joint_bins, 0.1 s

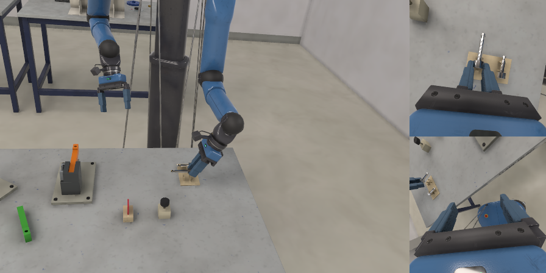R joints -31 -49 140 0 -56 -142, 251 -113 136, 49 29 -82, -2 -94 -35, 94. L joints 22 -5 99 30 -95 91, 421 235 48, 17 -47 -87, -94 -35 0, 21. Torso joints 803. Base. Camera 1389 339 827, -84 -7 -54, -16 98 13

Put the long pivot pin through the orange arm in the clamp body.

128 128 128 128 128 128 255 118 130 130 128 130 139 0 128 128 128 128
